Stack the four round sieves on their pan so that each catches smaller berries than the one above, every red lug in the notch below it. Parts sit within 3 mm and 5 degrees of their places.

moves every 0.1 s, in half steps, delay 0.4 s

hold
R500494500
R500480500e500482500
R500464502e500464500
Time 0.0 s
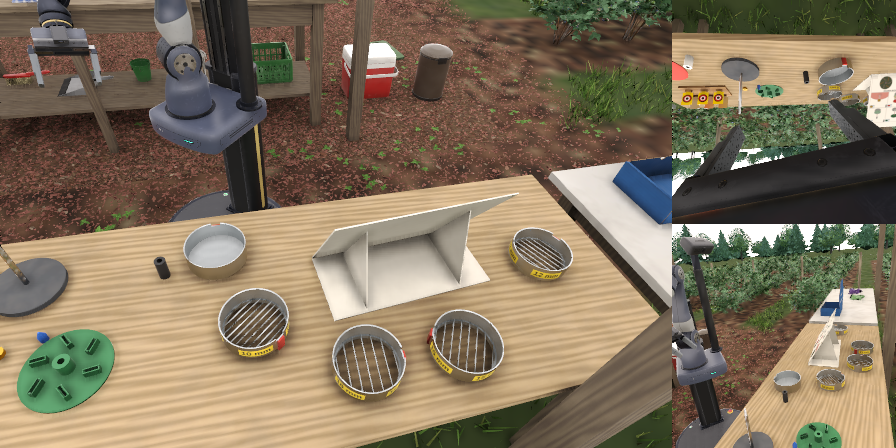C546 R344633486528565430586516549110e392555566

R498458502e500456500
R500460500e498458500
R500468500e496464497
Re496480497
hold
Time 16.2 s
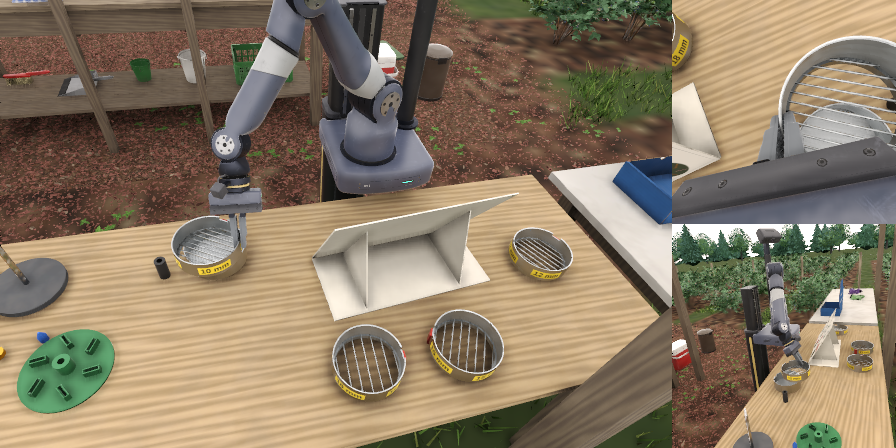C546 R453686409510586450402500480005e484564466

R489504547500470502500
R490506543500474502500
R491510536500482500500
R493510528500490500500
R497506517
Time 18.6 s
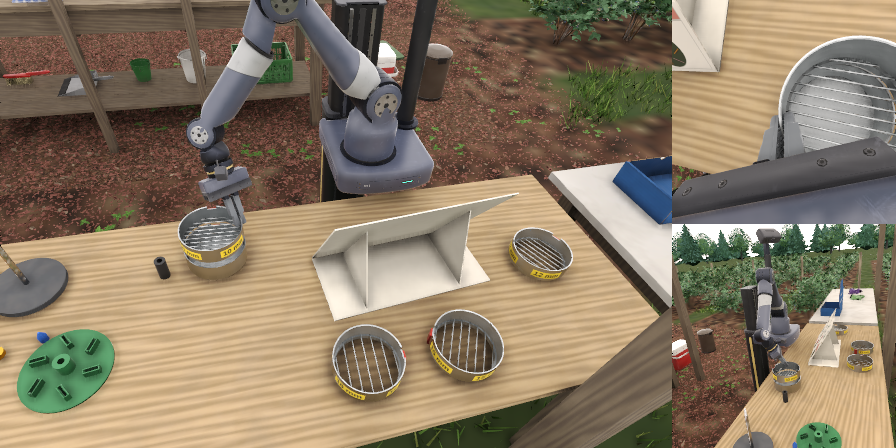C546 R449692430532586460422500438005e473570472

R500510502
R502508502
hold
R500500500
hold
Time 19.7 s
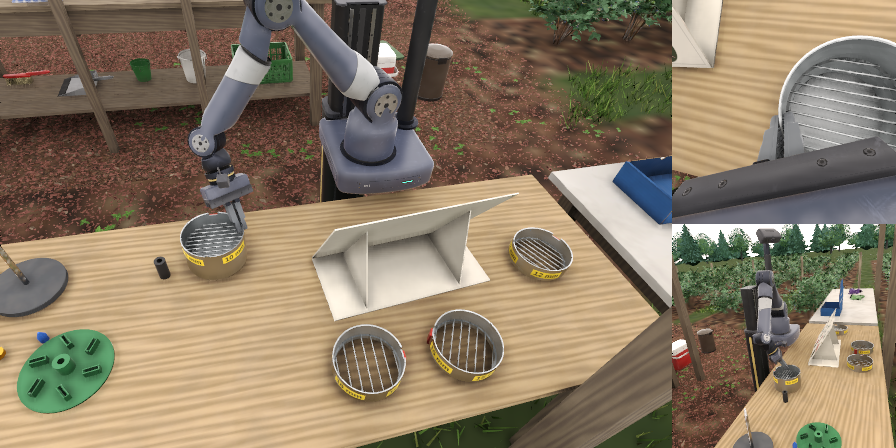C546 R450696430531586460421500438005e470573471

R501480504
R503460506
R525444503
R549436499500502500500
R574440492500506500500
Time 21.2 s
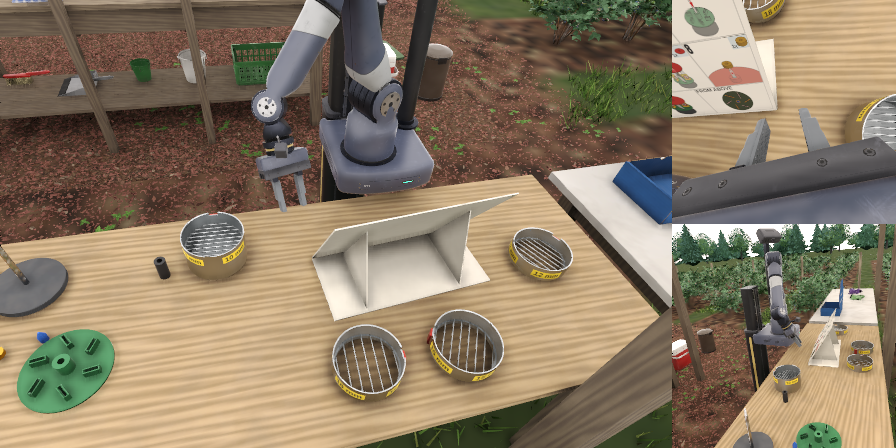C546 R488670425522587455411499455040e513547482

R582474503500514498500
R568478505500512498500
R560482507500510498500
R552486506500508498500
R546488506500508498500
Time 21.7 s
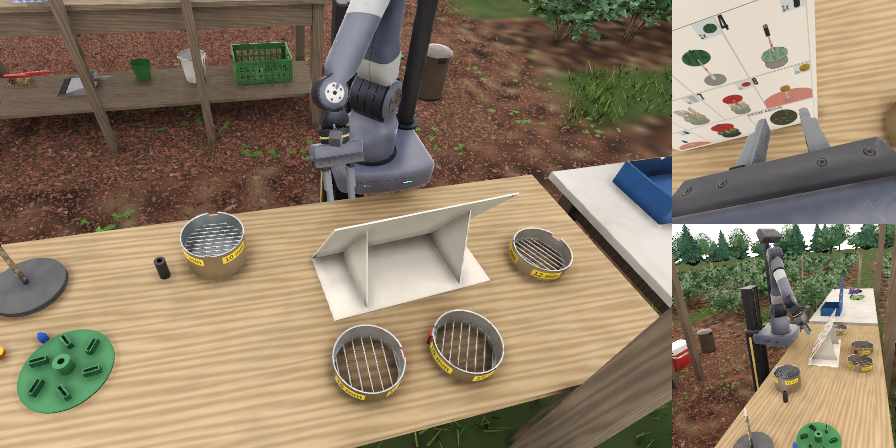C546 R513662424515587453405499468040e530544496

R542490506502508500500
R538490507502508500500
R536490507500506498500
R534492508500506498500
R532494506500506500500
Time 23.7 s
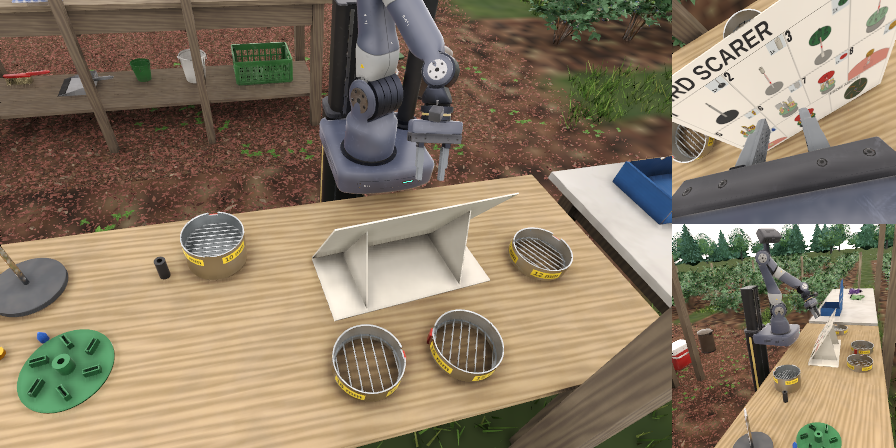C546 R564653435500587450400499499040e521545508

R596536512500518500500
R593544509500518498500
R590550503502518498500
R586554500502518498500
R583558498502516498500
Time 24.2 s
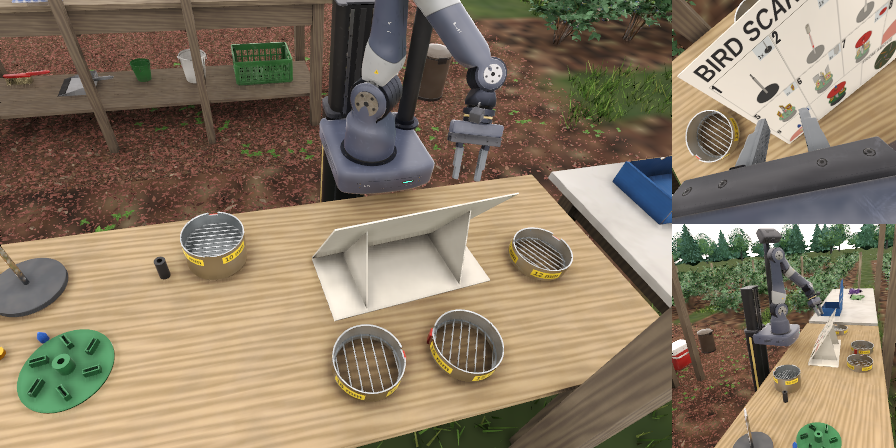C546 R589658441492587451401499514040e545545492

R580560495502514498500
R576562492500514498500
R572562492500512498500
R560556493
R545548491502502498500
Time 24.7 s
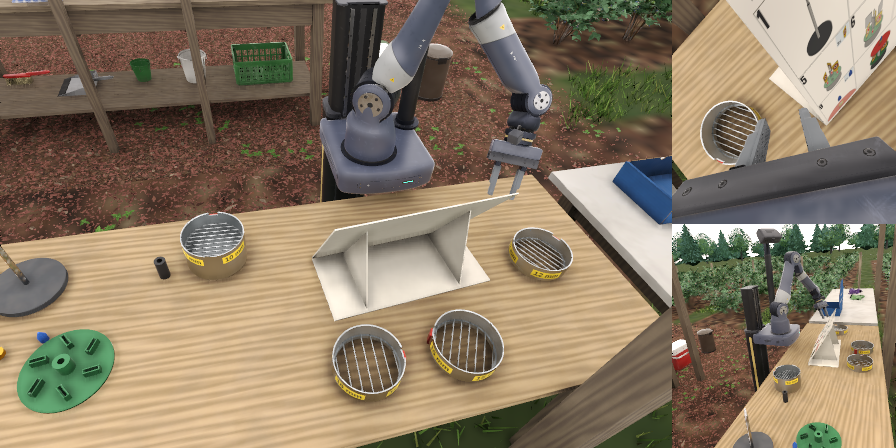C546 R614673441484587454405499531040e575556484

R527536493
R513526495500502500500
R504514499
R500504500
hold
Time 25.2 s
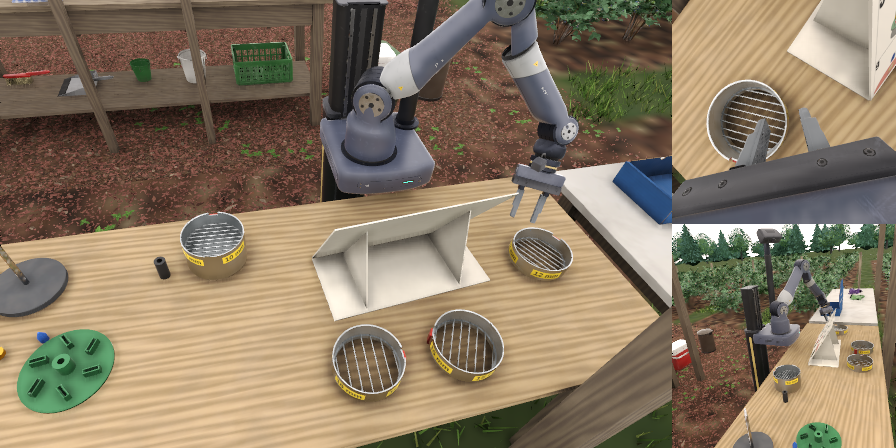C546 R630689439481588455408500538040e593570479

hold
hold
hold
R496498501
hold
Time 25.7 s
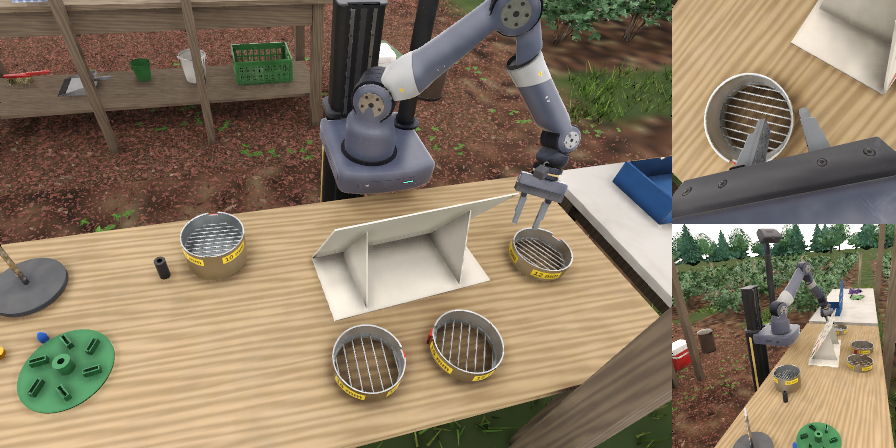C546 R632691438481587455408500539040e594572479

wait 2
R487524494
R479548488500498498500
R478558482
R482552481
R488542482
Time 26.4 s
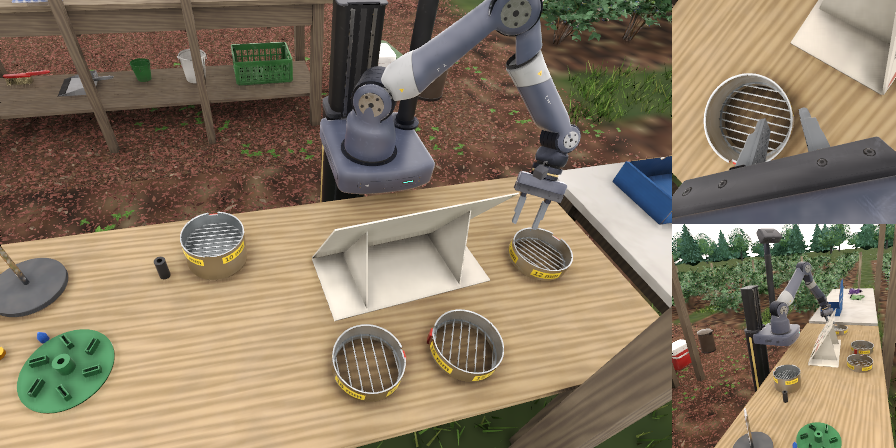C546 R631692438481587455408500539040e594572479

R493528485
R495514493
hold
hold
R498498500500500500460
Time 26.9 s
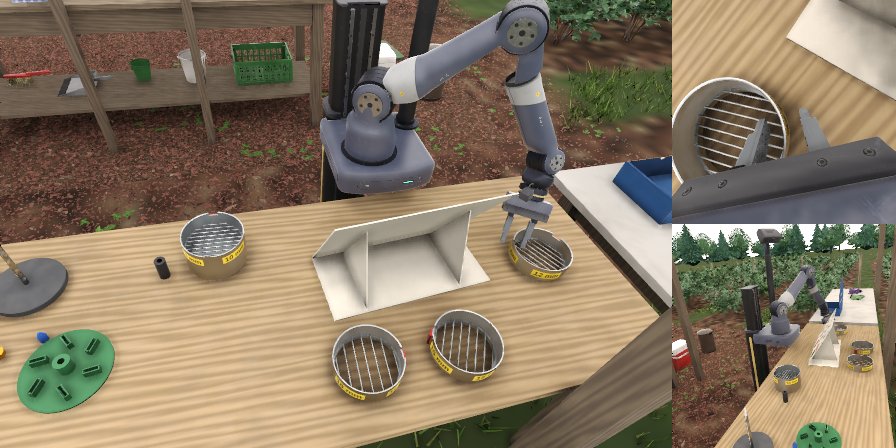C546 R627706433482588455408500538040e600580473

hold
hold
hold
hold
hold
hold
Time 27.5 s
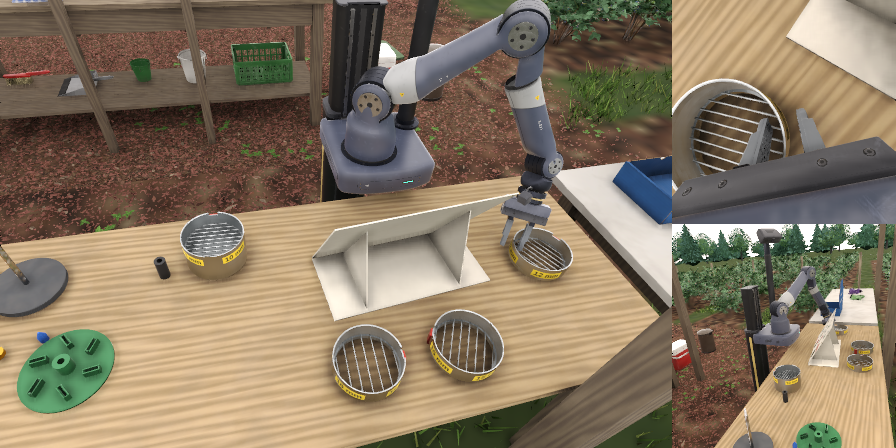C546 R626707433482588455408500538025e600580473

hold
hold
hold
R498480500
R498458500
R498434500500498498500
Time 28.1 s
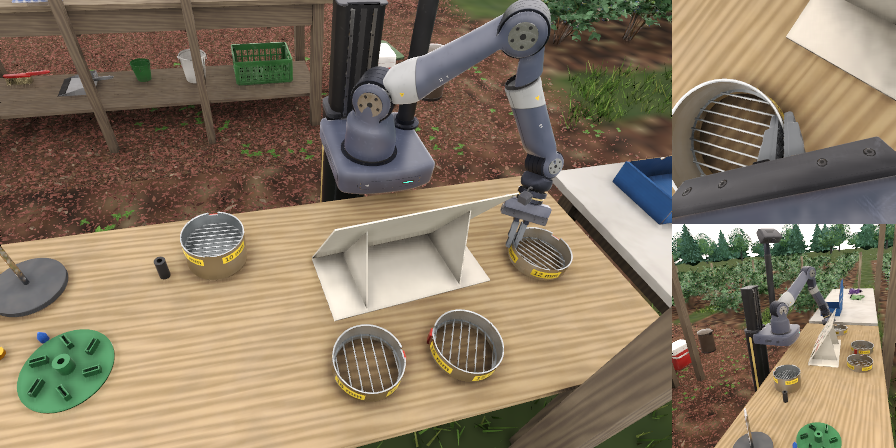C546 R626707433482588455408500538005e600580473

R496414499500496498500
R494400499500494498500
R488394502500492500500
R485394505500488500500
R480396510500486500500
R476398515498484498500
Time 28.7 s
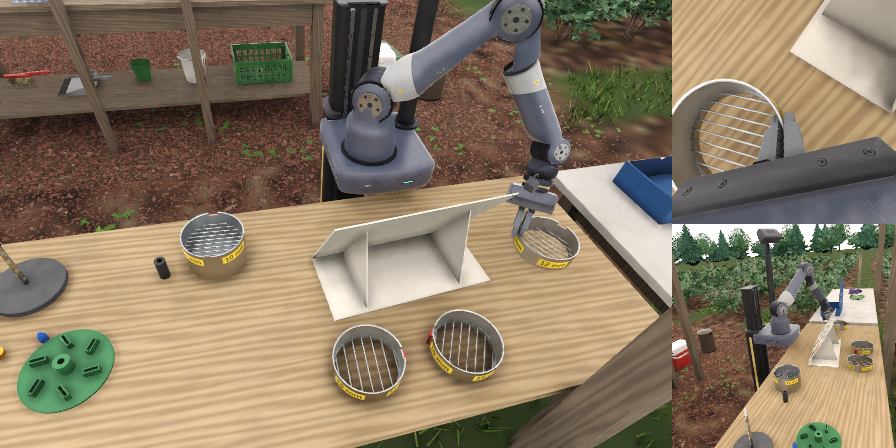C546 R626694433483588455407500536005e592571475

R471400518498484498500
R461404522500484500500
R455408521500484500500
R445412519500484500500
R432420515500486500500
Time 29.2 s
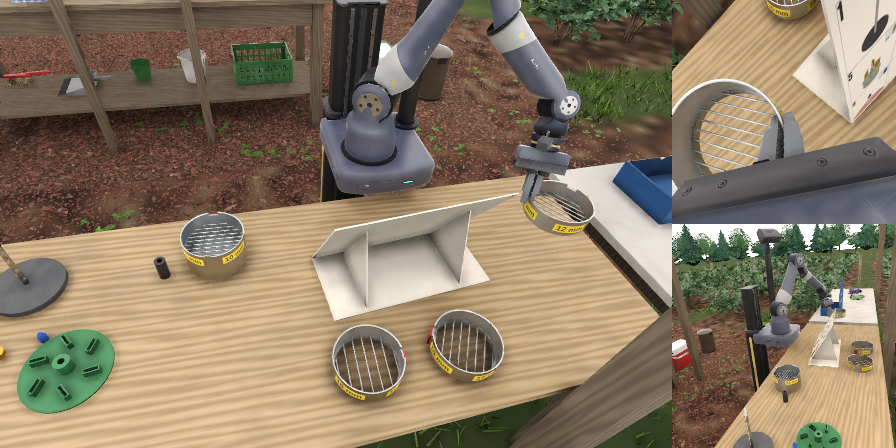C546 R621663435489588453403501523005e567552485

R420434509498486498500
R411446503500486498500
R406458496500484500500
R402468488500484500500
R399480485500486500500
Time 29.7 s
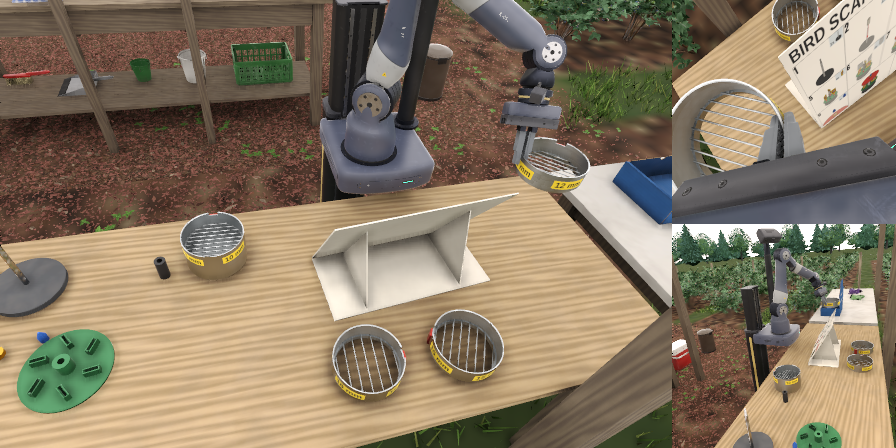C546 R606639440496588452400500508005e537544496

R399488483498486500500
R409496481498488500500
R417500479500488500500
R425502480500488500500
R433502482498490500500
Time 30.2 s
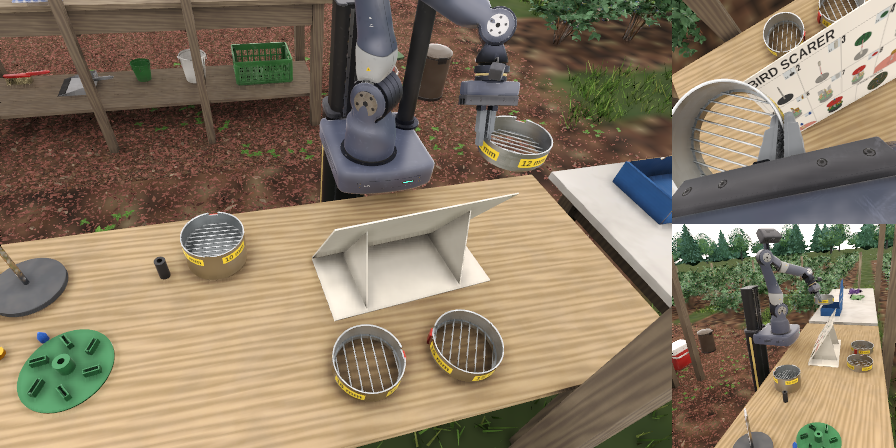C546 R580631438504588452400500492005e512547513

R440504483500492500500
R444504484500492500500
R446506484500492500500
R446506484500492500500
R446506484500492500500
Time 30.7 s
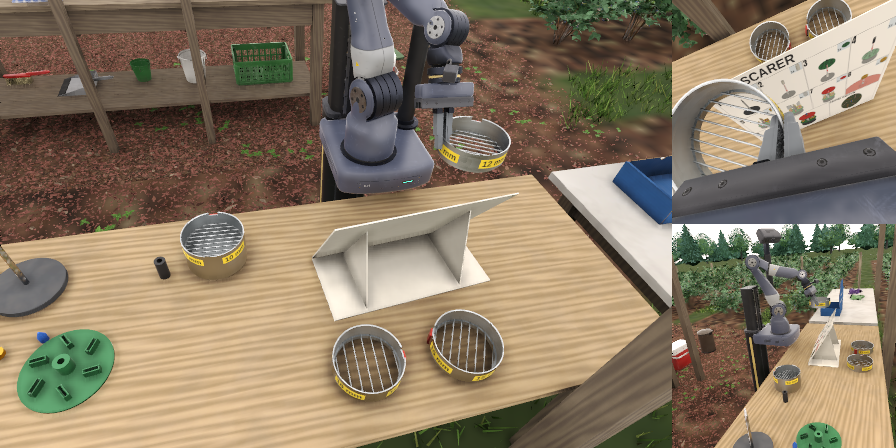C546 R561631434509587452402500482005e512551528

R448506485500490500500
R448508485500490500500
R446510484500492500500
R441510481500492500500
R437512481500490500500
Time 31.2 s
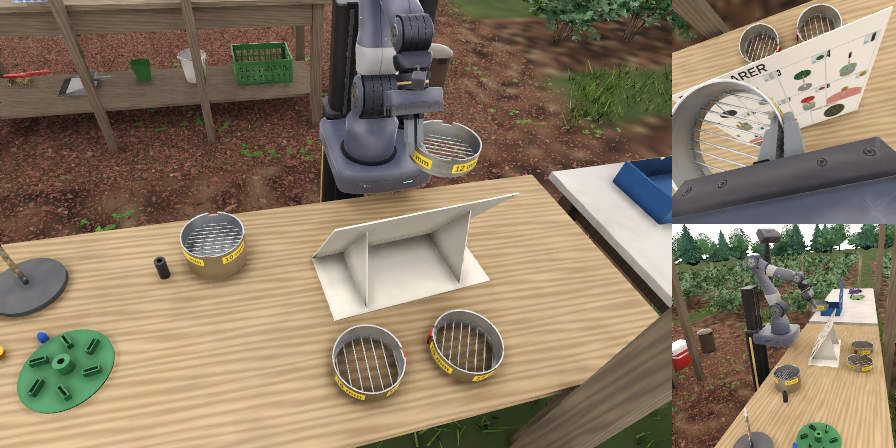C546 R544633429513587453404500473005e528551534

R431514479500488500500
R425516478500488500500
R416520475500486500500
R409522472500484500500
R405524471500484500500
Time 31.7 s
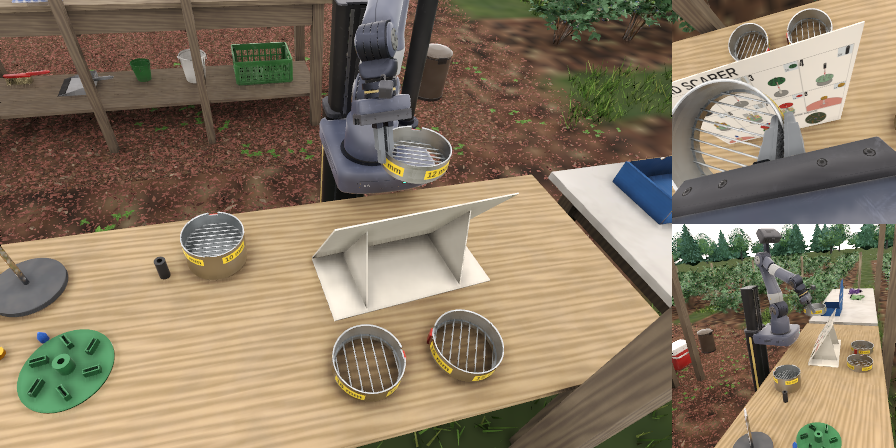C546 R528636424518587455406501465005e539547522

R403526472500484500500
R403528474500484500500
R406528475500484500500
R406530477500486502500
R404532478500488502500
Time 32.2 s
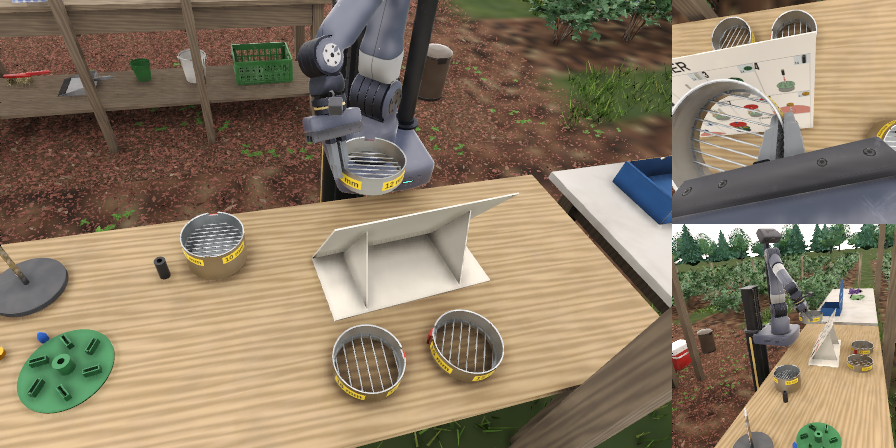C546 R504642417524587457412501452005e529544496

R405534481500490500500
R406534485502494500500
R404536488
R404536490500500500500
R405538494
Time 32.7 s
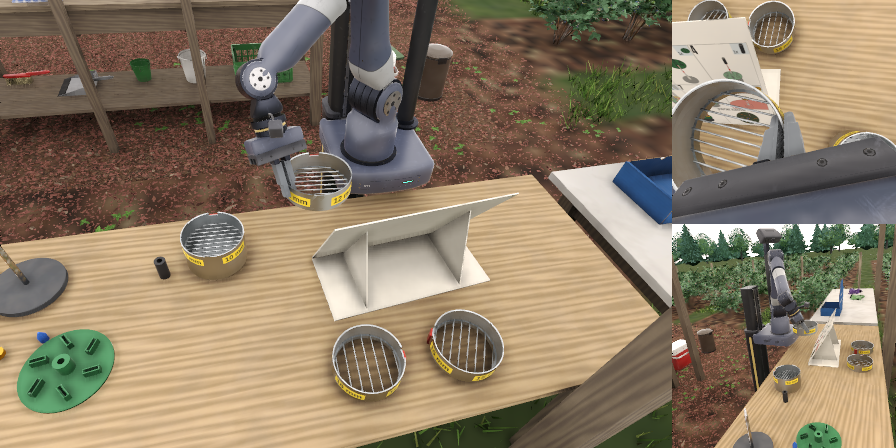C546 R480650411529587460419500441005e512547480

R406540496
R406544498
R410544499
R414546500
R419546501
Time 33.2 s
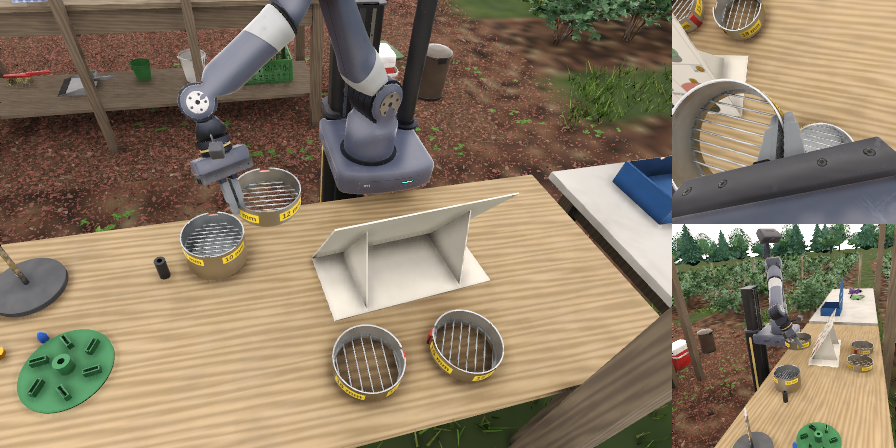C546 R450662407531587461421500438005e486561468

R431542501
R449534501
R472526501
R486520501
R496512501
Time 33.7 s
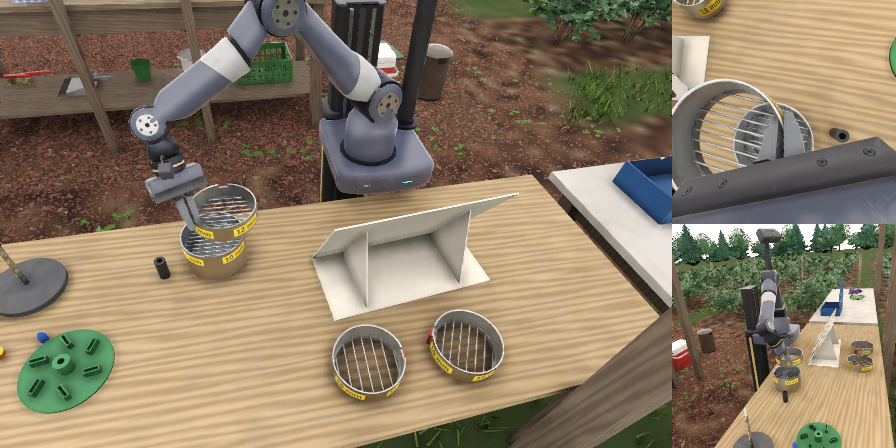C546 R426675407531587461421500438005e468578464

hold
hold
hold
hold
hold
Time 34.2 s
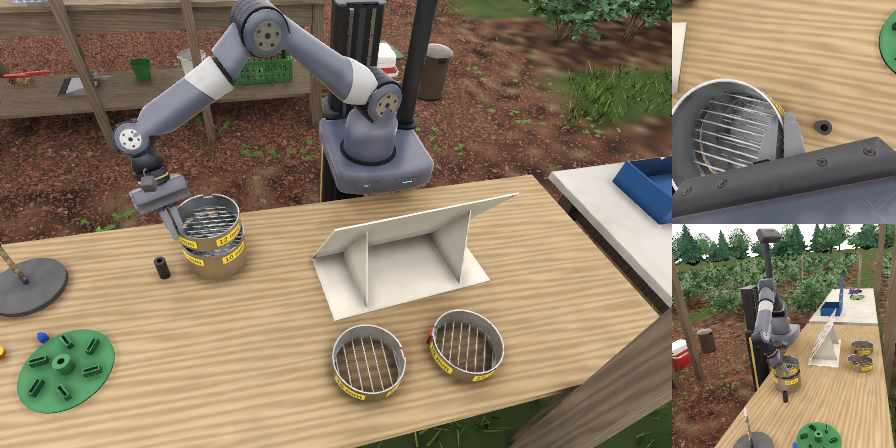C546 R420681407530587461421500438005e464583463

R506496501
hold
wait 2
R504500501502498500500
R506504501
R506508501502500500500
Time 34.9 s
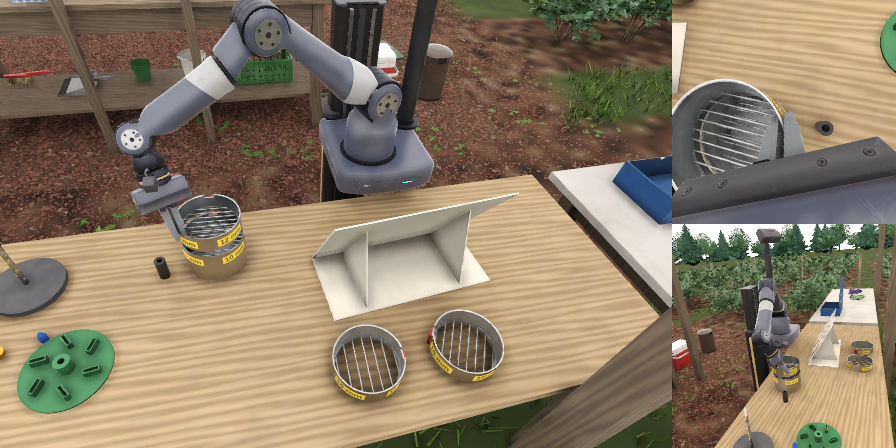C546 R420681407530587461421500439005e465583463

R504510501
R502510502
R500512502
R500510502
R502508502
hold
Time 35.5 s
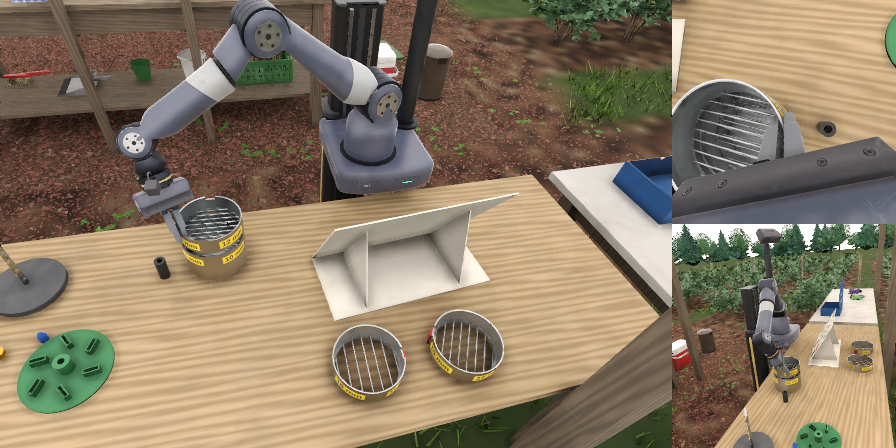C546 R421684407530588462422500438005e464584462

hold
hold
R502498500500500500515
hold
hold
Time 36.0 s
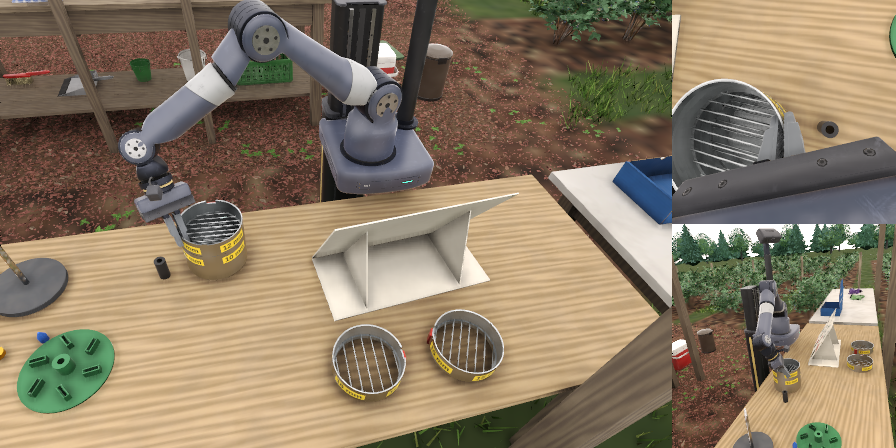C546 R421686407530587462422500438005e464585462

R502500502
R501490504500500500520
R499470506
R508448500
R529434492500502500500
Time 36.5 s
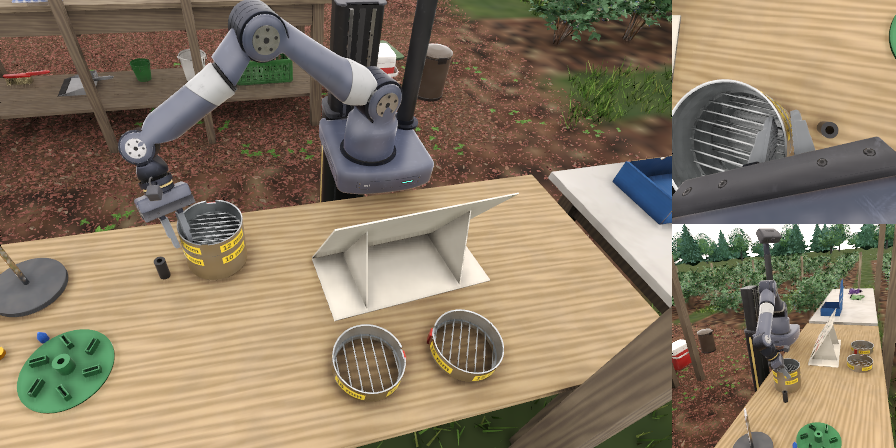C546 R421686407530587462422500438020e464585462

R553436480500504500500
R575448467500508500500
R590460458500512500500
R593466456500516500500
R593470454500518500500
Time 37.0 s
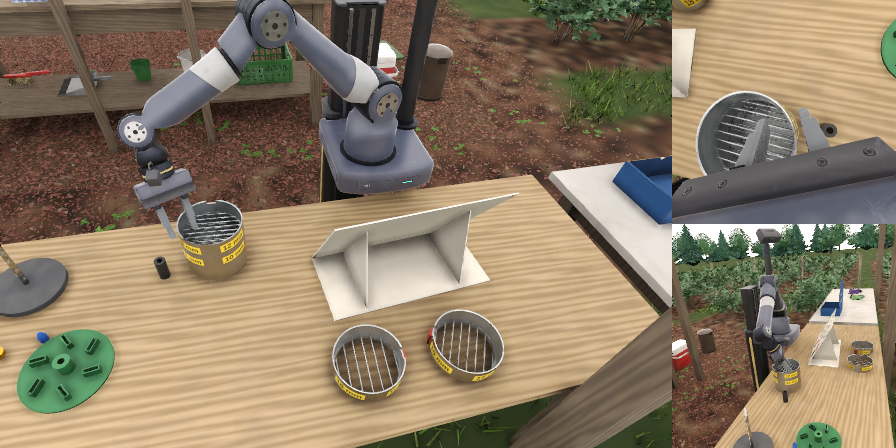C546 R425675406530587462421500439040e468579464

R593472454500518498500
R593474454500518498500
R593474452500520500500
R591474452500520500500
R591474452498518500500
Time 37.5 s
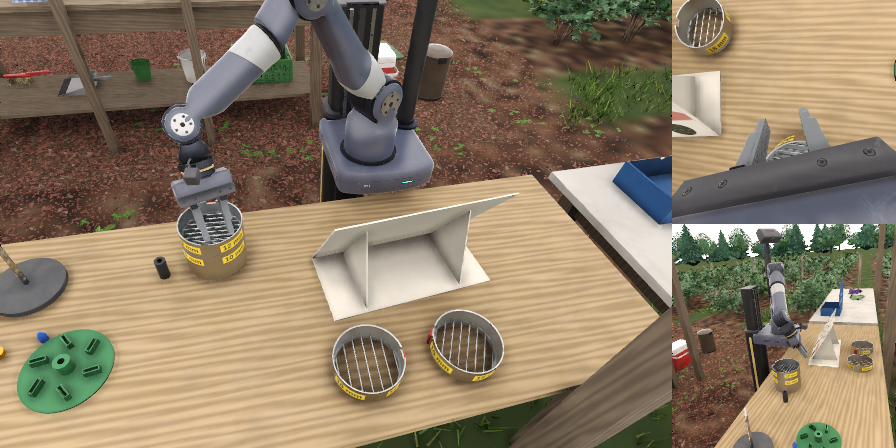C546 R451664393523588458412500452040e489562462

R591474452498518498500
R591474452500518498500
R591474452500518500500
R593474452500520500500
R591478456500520500500
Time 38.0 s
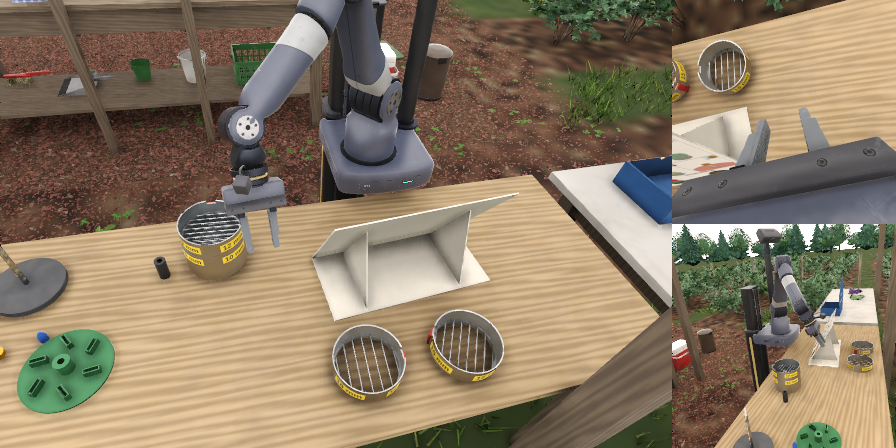C546 R477657379515587454405500469040e506555462

R590482458500518498500
R588488461498518498500
R585492465498518500500
R586496469500516500500
R585502474500516498500
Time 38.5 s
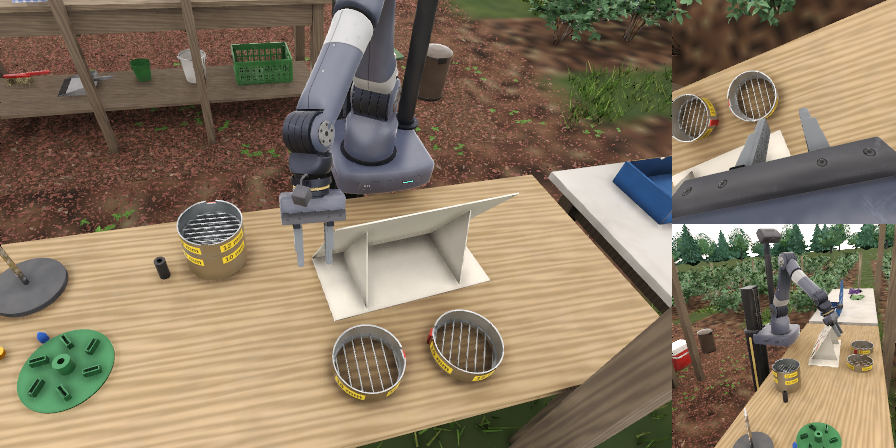C546 R502651367507588452401500487040e519552462

R583508478500516498500
R584512482500518498500
R585518486500518500500
R585524488500516500500
R586526492498516498500
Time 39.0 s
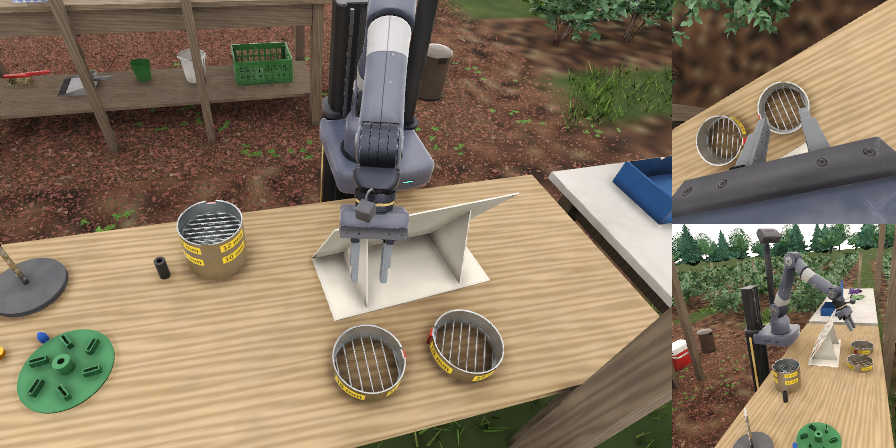C546 R523651359500587451400500501040e527553459

R589532495498518498500
R593536497500520498500
R593540497500520500500
R593542499500520500500
R592544503500520498500
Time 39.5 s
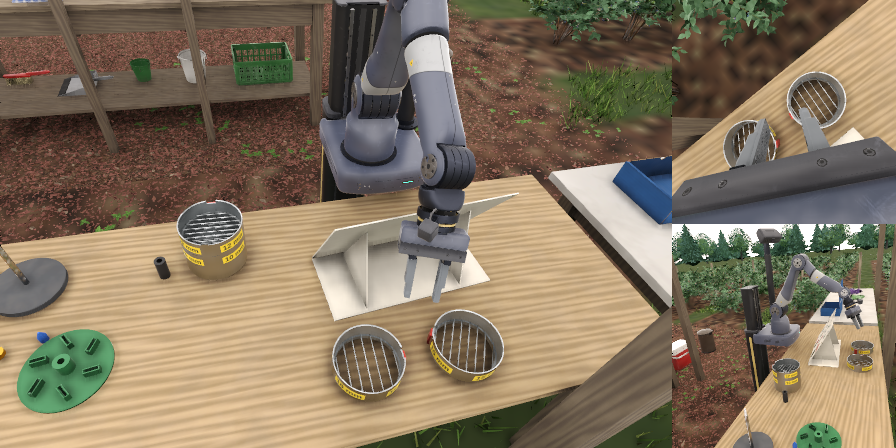C546 R550658355491587452402500518040e541558451

R591546505500518498500
R591550505500518498500
R589552506498518500500
R585552506498514500500
R574552506500510498500
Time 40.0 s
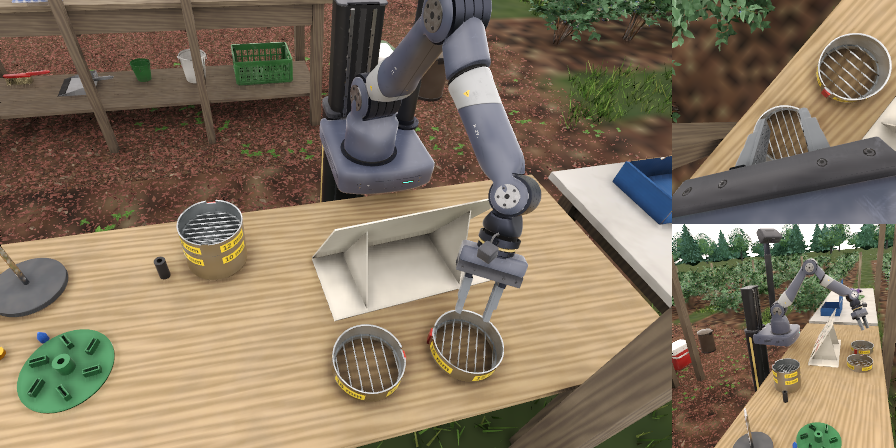C546 R576671355482587455407500536040e557568442

R556550504500506498500
R535544503
R515534503
R502522502
hold
